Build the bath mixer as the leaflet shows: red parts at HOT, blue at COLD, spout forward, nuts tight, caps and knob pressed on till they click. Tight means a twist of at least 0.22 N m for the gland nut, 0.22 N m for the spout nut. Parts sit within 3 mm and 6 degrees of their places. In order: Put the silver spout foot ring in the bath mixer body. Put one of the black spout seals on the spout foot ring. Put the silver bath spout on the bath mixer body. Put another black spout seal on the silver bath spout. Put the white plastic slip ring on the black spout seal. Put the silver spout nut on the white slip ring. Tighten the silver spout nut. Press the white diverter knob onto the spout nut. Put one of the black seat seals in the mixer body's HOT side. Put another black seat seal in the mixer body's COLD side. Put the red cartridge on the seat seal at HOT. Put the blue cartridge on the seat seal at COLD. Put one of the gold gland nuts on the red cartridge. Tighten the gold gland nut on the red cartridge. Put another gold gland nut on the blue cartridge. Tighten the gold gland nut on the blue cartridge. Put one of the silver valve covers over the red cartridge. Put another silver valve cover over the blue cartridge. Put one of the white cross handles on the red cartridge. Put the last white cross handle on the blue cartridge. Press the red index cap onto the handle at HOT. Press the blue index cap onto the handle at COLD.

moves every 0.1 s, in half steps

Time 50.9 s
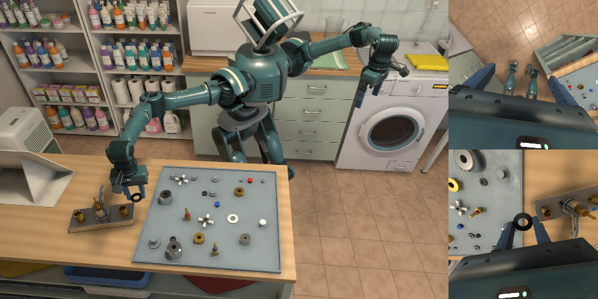C542 R420710420500600500401500486038e429665493 L630667497501600500425501434110e641634568

B498498500
B493493500
B486486500
B480479500
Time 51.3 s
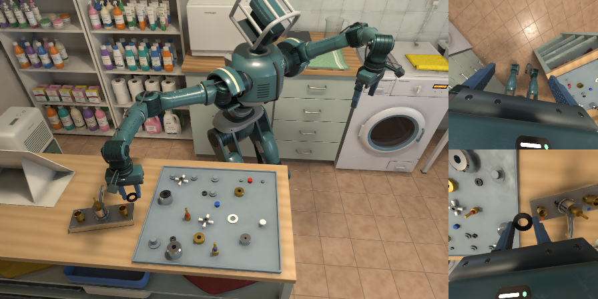C542 R417710420499600500401500486038e425665494 L626667497501600500425500434110e636634569

B475473500
R498502499 B471469500
B469467500
B469468500
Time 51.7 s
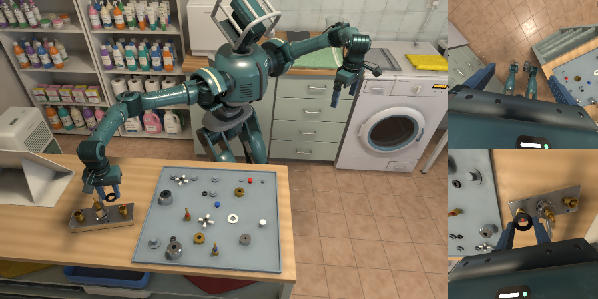C542 R396710420500600500401500486038e407665494 L605666498501600500425501434110e619634569

B471470501
B475474501
B480480500
B487486500
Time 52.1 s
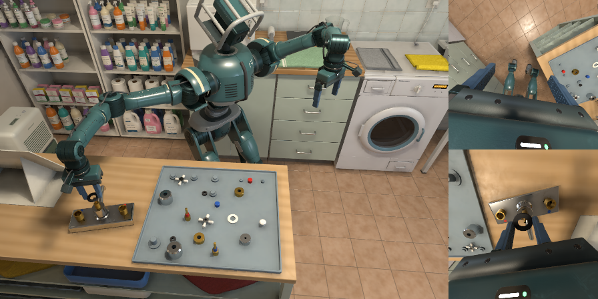C542 R381710421500600500401500486038e391665495 L590666499501600500425501434110e602633570

B494493500
hold
hold
hold
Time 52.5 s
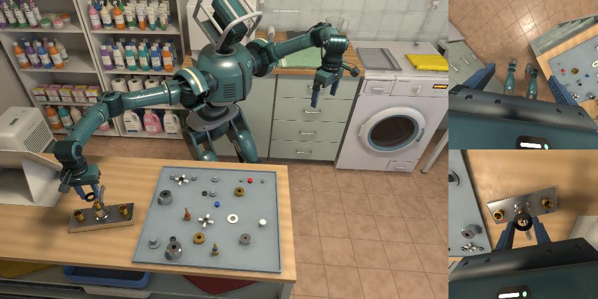C542 R381710421500600500401500486038e389665495 L590667499501600500425501434110e600633570

hold
hold
hold
R504514508
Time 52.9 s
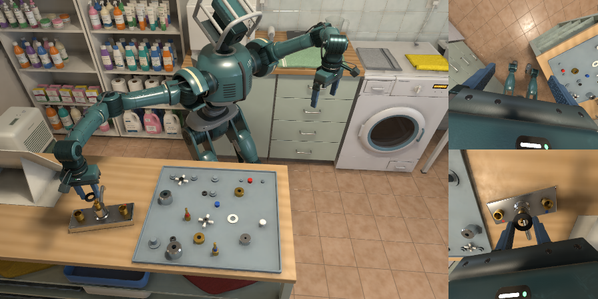C542 R380710421500600500401500486038e389665495 L589667499501600500425501434110e600634570

R506530515
R504540511
R500544503
R500534500
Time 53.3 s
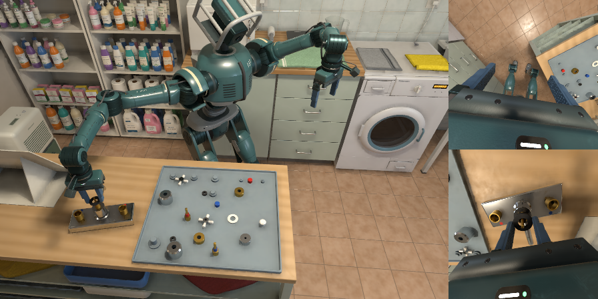C542 R381718423500600501401500486038e388665497 L589666499501600500425501434110e600634570

R500524500
R500522500
R500530500
R498528499
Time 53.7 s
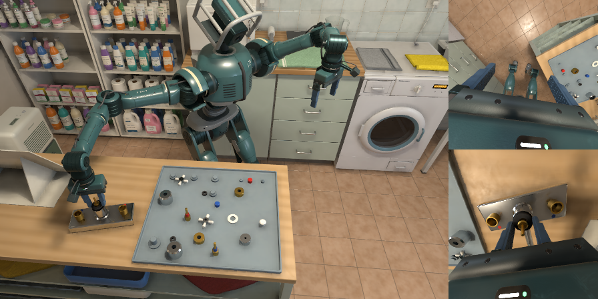C542 R381725423500600501401500486038e388666497 L589667499501600500425501434110e600634570

R499518502
R499508502
R499504502
hold
hold
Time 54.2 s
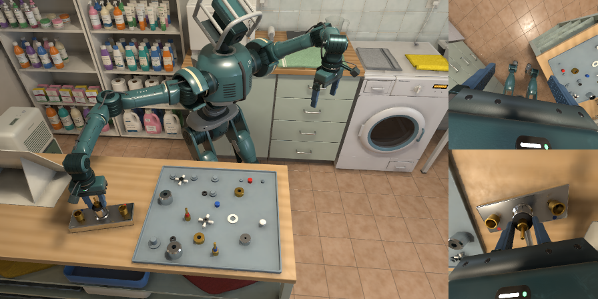C542 R381726423500600500401500486038e388666497 L589667499501600500425501434110e600634570

R500500500500500500500
hold
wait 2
R500502500500500500516
hold
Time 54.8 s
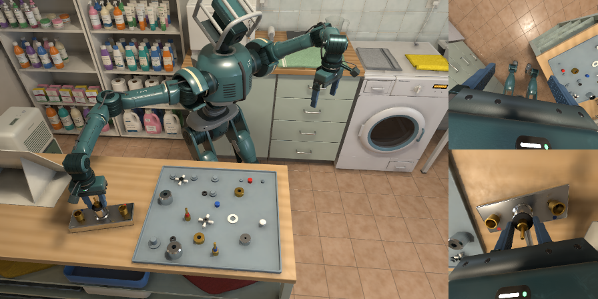C542 R381726423500600500401500486041e387666498 L589667499501600500425501434110e600634570

hold
hold
R500490500
R500472500
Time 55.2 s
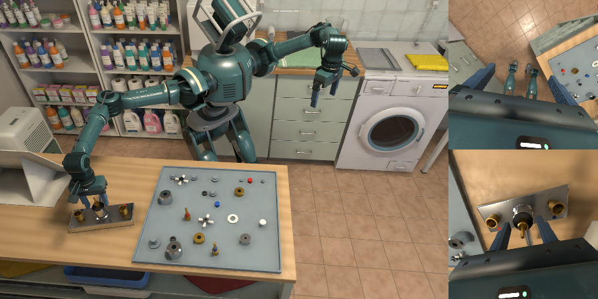C542 R381725423500600500401500486054e387666498 L589666499501600500425501434110e600634570

R499448502502500501500
R500420500
R517418498500498500500
R552450498500492500500
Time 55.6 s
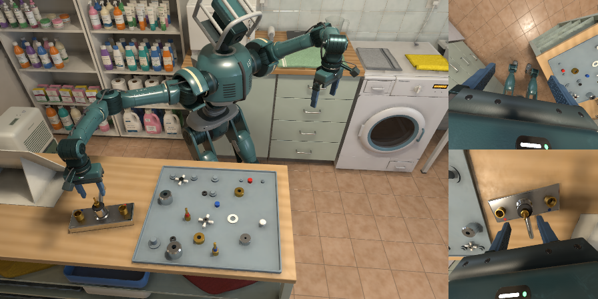C542 R384709423500600500401500485054e388664497 L589666499501600500425501434110e600633570

R584484497500486500500
R599506497500486500500
R604514498500490500500
R604516498501490498500
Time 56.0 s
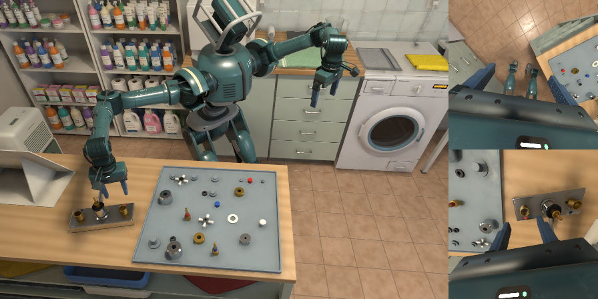C542 R405710422499600500403499476054e389664496 L589666499501600500425501434110e600634570

R605516496501488498500
R605518496500488500500
R606518497500488500500
R604516498501488498500
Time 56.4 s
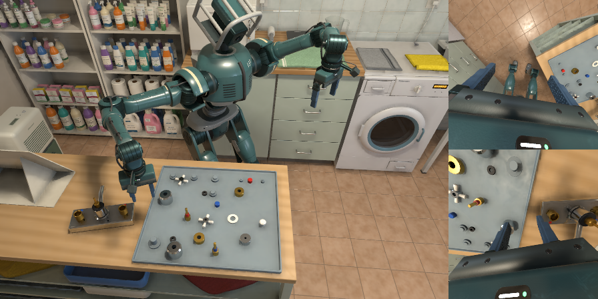C542 R426713422499600500405499468054e392666489 L589666499501600500425501434110e600634570

R604516498501488498500
R604516498500488500500
R604516498500488500500
R605516496500488500500
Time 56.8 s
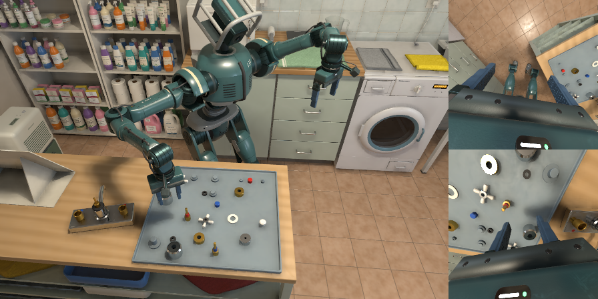C542 R451717421499600500409499459054e400671478 L589666499501600500425501434110e600633570

R605516496498486499500
R602516496498486499500
R602516496501488498500e562522450
R602516496501488498500
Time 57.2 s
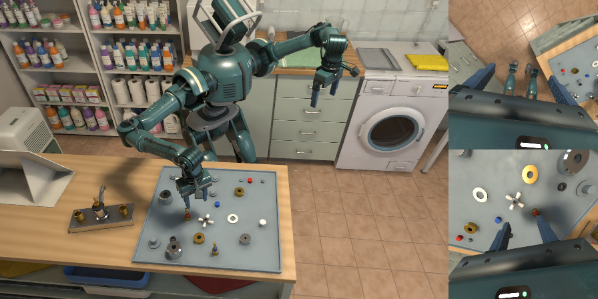C542 R474721420500600500413500450054e413677467 L589666499501600500425501434110e600633570

R603516495500488500500
R602516496500488500500
R599520497498488499500
R585528498498490499500
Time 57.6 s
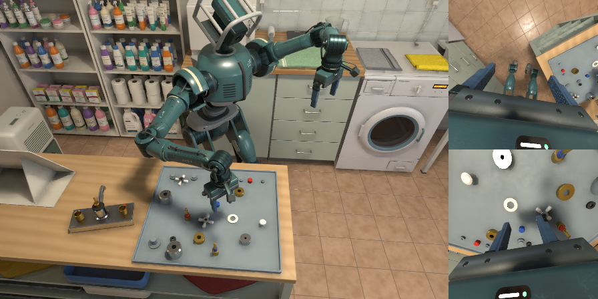C542 R496725420500600500418500442054e430681458 L589667499501600500425501434110e600633570

R564532499500492500500
R534530499
R511522499
R503514500
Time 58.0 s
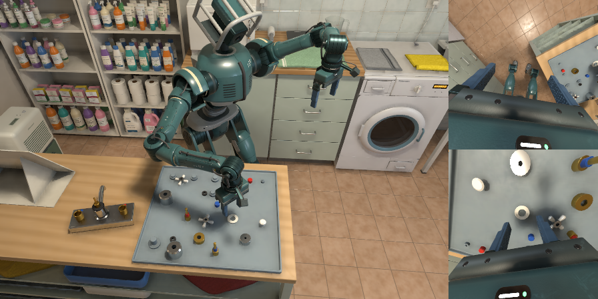C542 R503731420499600501420500440054e438684456 L589666499501600500425501434110e600633570

R500508500
hold
hold
R500500500
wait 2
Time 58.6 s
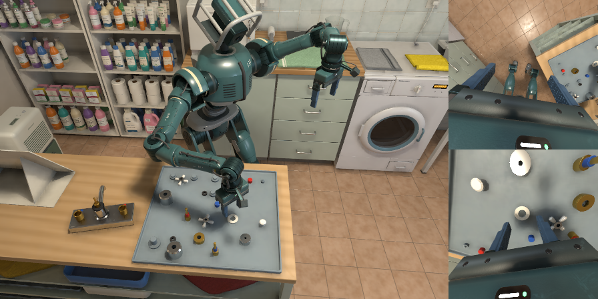C542 R503731420500600500420500440054e438685456 L589667499501600500425501434110e600634570

R502522501
R504542501498500499500
R504552501
R502550501e498510503
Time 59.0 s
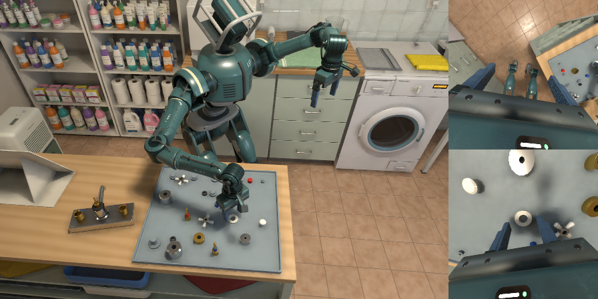C542 R504740420500600500420500440054e438687456 L589667499501600500425501434110e600634570

R499540502
R498524499
R500512500
hold
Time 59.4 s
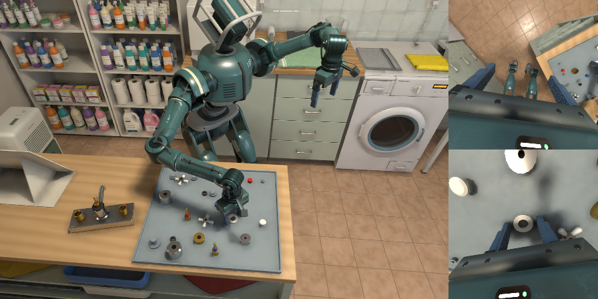C542 R504745420500600500420500440054e438689457 L589667499501600500425501434110e600633570

R500500500
hold
R500500500500500500470
R500500500
hold
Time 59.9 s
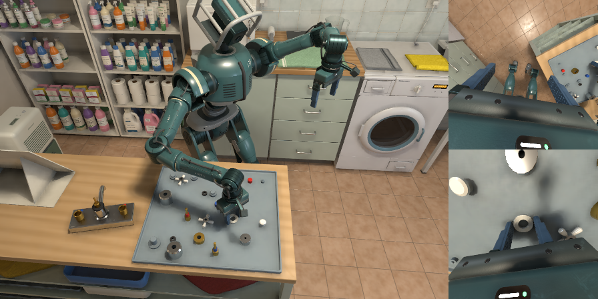C542 R504745420500600500420500440039e438689457 L589667499501600500425501434110e600633570

hold
hold
hold
R498496499
R496476499
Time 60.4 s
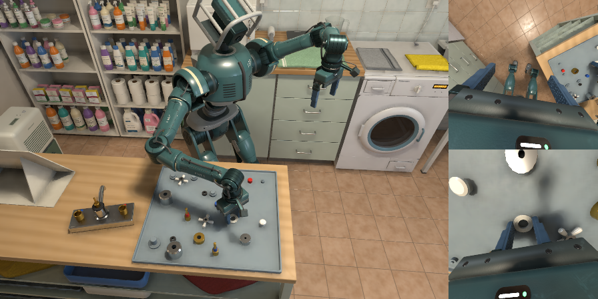C542 R503745420500600500420500440038e438689457 L589667499501600500425501434110e600633570

R489456501
R460446502500504500500
R429448503500510500500
R409454502502512501500
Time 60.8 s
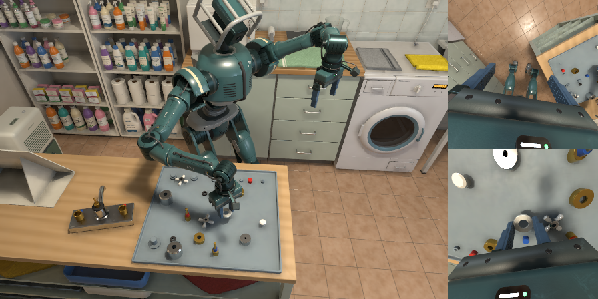C542 R497735420500600499418500442038e430684458 L589667499501600500425501434110e600633570

R402464502502512501500
R399468502502512501500
R398470504500514500500
R398470504500514500500
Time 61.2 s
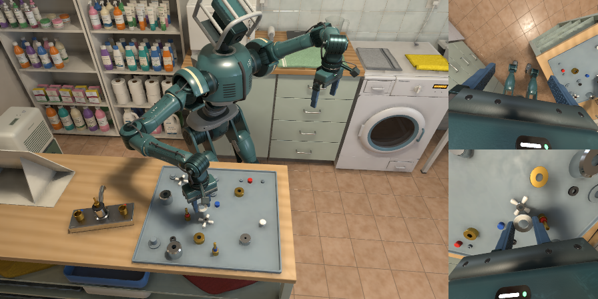C542 R473727420500600499413500452038e413678466 L589667499501600500425501434110e600633570

R398472504500512500500
R399474502502510501500
R396474502502510501500
R396476502500512500500
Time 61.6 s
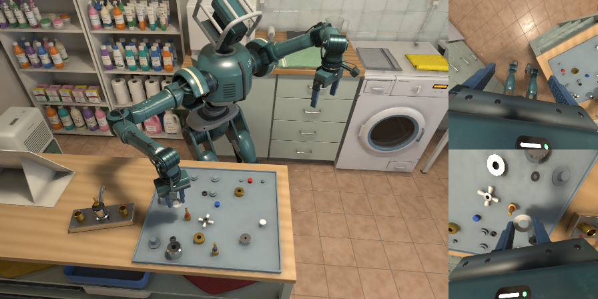C542 R450721421500600500409500459038e401671477 L589667499501600500425501434110e600633570

R396476502500512500500e459476552
R396474502500512500500e466486547
R398474501500512500500e473486540
R395476501500512500500
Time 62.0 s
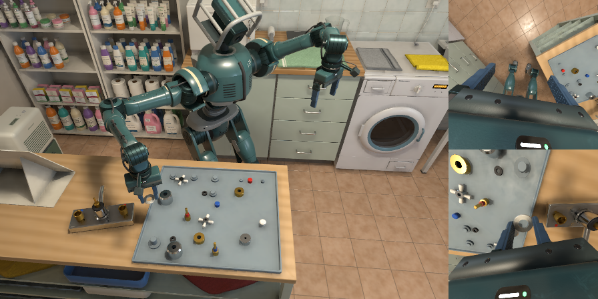C542 R430716421501600500406500467038e393667488 L589666499501600500425501434110e600633570

R398476504502512501500
R398474504502512501500
R398476501499512502500
R396476500499512502500
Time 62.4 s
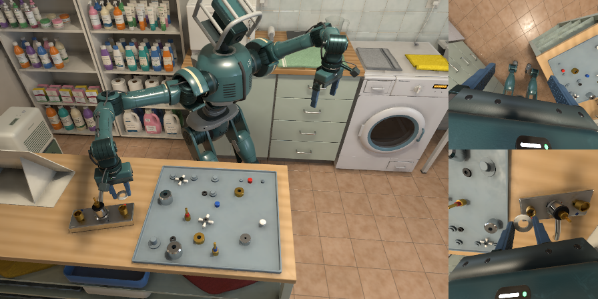C542 R405710422501600500403500476038e389664495 L589667499501600500425501434110e600633570

R396476502499512502500
R406486503500512500500
R419498503500512500500
R449512500
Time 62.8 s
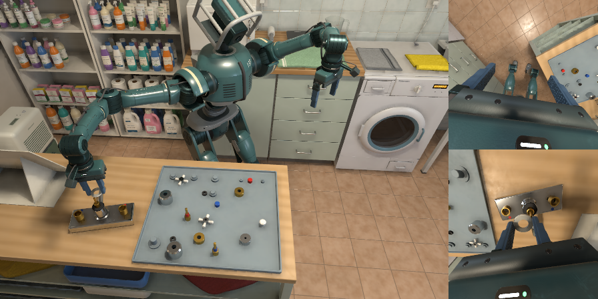C542 R384707422501600500401501485038e388663497 L589667499501600500425501434110e600633570

R477520500
R496518499
R500510500
hold
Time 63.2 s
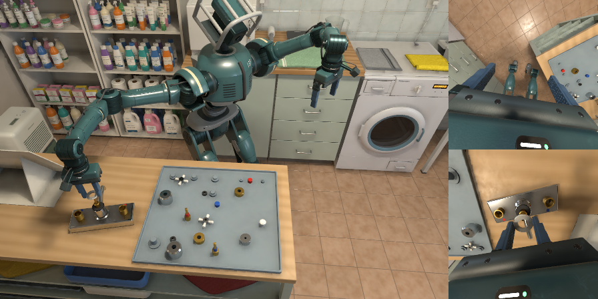C542 R381710422500600500401500486038e388663497 L589667499501600500425501434110e600633570

hold
hold
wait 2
R501518498
R501534498
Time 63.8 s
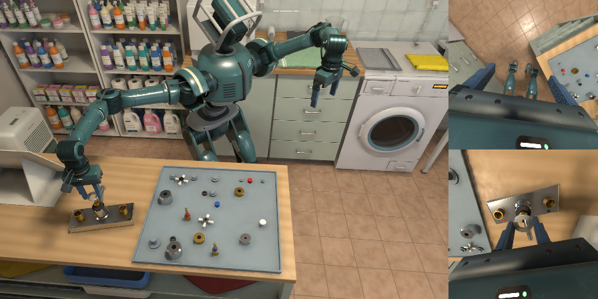C542 R381713422500600500401500486038e388663497 L589667499501600500425501434110e600633570

R501542498
R500540500
R502532501
R500522500
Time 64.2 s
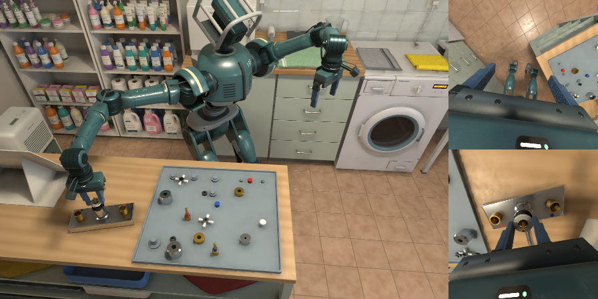C542 R381721422500600500401500486038e388664497 L589667499501600500425501434110e600633570

R500518500
R500520500
R500520500
R500516500
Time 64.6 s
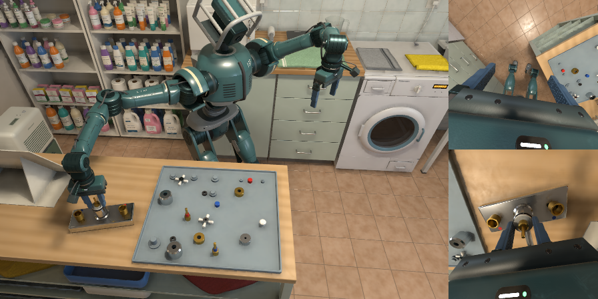C542 R381725422500600500401500486038e388664497 L589667499501600500425501434110e600633570

R500508500
hold
hold
R500502500500500500500
hold
hold
hold
R500500500
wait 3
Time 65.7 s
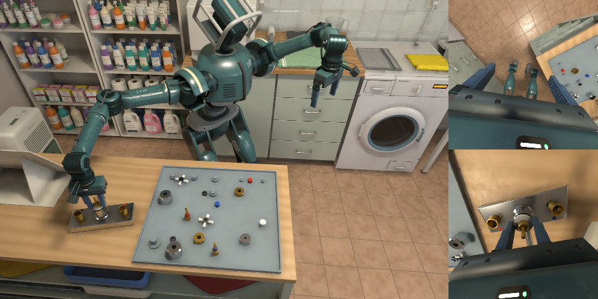C542 R381725422500600499401500486038e388664497 L589667499501600500425501434110e600633570

R500500500500500500515
hold
hold
hold
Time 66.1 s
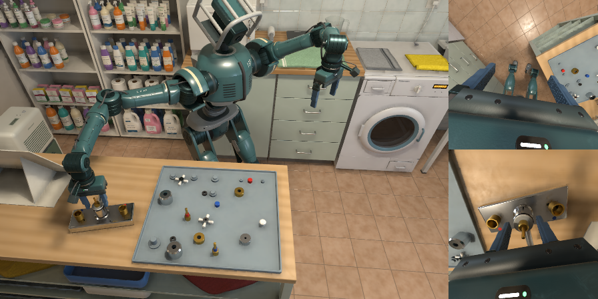C542 R381725422500600499401500486053e388664497 L589666499501600500425501434110e600633570

R500496500
R500478500502500501500
R500454500
R503426500
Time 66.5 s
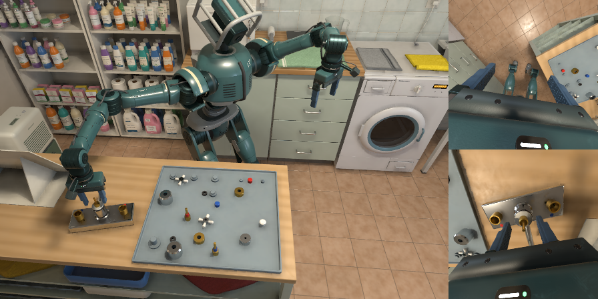C542 R381718422500600500401500486053e388664497 L589667499501600500425501434110e600633570

R512416497500498500500
R549446490500492500500
R585486483500488500500
R602508481500488500500
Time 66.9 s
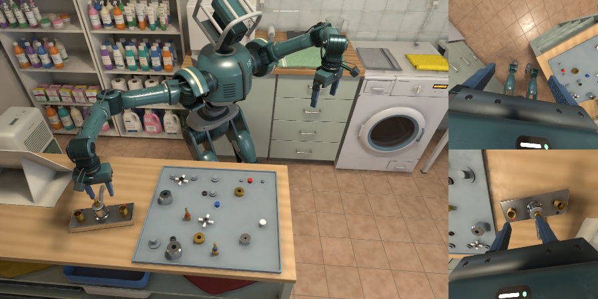C542 R391708420500600500402500481053e389663495 L589666499501600500425501434110e600633570

R604514480501490498500
R603514482501490498500
R604516480500490500500
R603516479500490500500
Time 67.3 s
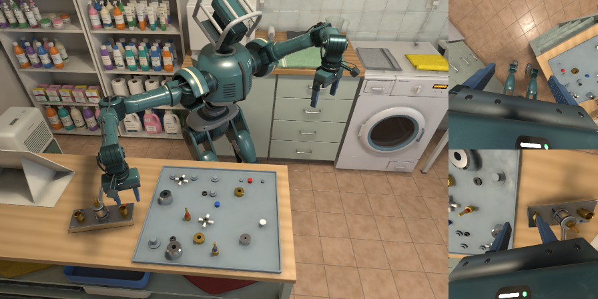C542 R414711416500600500404500474053e393665488 L589666499501600500425501434110e600633570

R602514481500490500500
R602514481500488500500
R602514481500488500500
R602516481500488500500
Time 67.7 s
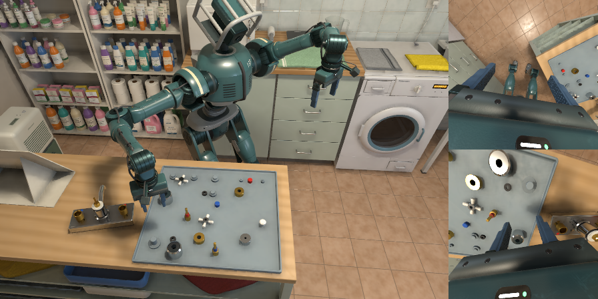C542 R440715411499600500406499465053e401671477 L589666499501600500425501434110e600633570

R603514479500488497500
R603514479501488498500
R603514479500490500500
R603516479500490500500e567518456
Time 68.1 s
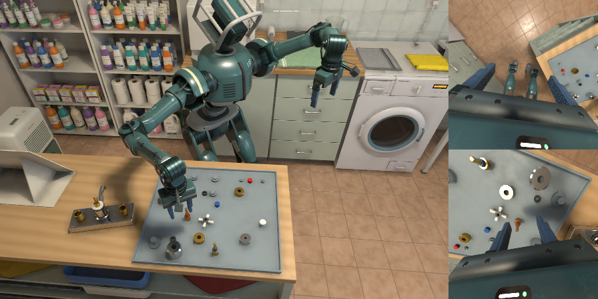C542 R462718407500600501410500457053e415678466 L589667499501600500425501434110e600633570

R602516481498488499500e571512459
R602514481498488499500e579518461
R602516481500488500500e587518464
R603516479500488500500e589512471
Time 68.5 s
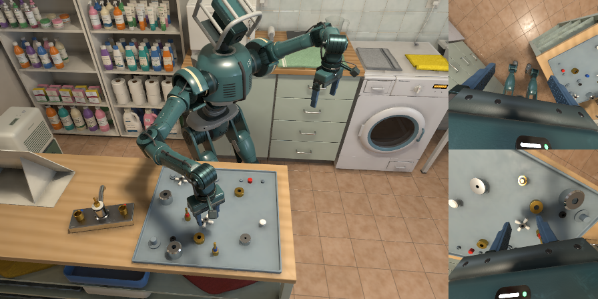C542 R485721403500600501414500449053e432681457 L589666499501600500425501434110e600633570

R603514479497488500500e590506476
R603514479498490499500
R599516481498490499500
R588524482500490500500
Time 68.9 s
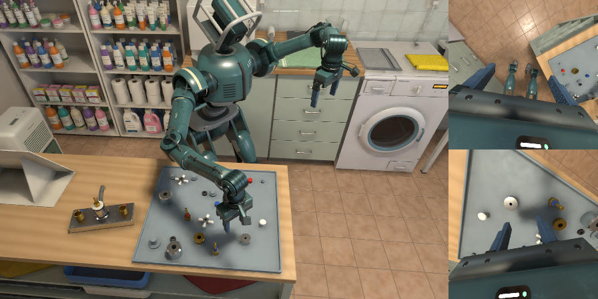C542 R507725399500600500419500442053e454682453 L589667499501600500425501434110e600634570

R570530486500492500500
R542530492
R514526496497498500500
R501518498
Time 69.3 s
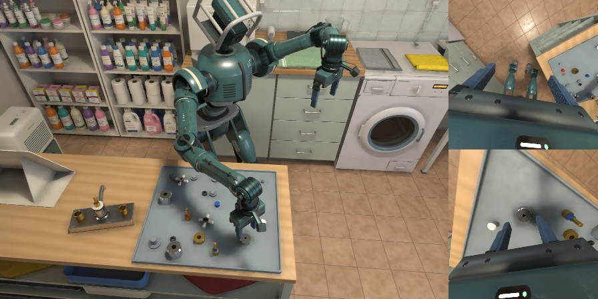C542 R514731397499600500420499439053e465683453 L589666499501600500425501434110e600634570

R500508500
R500502500
R500502500
hold
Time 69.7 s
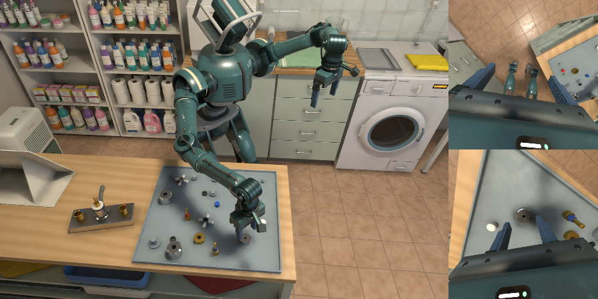C542 R515732397499600500420499439053e465684453 L589666499501600500425501434110e600634570

hold
hold
R497520500
R496540502501500498500
R496548502
